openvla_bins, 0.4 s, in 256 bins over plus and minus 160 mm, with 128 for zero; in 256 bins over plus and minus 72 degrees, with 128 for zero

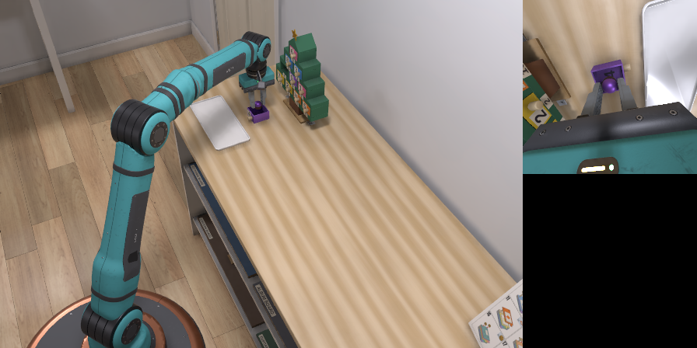R -12 -246 2001, 3 70 72, -91 32 -27, 28. Base. Camera 1322, -3 -70 -71

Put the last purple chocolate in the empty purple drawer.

129 144 146 128 127 128 60 128 128 128
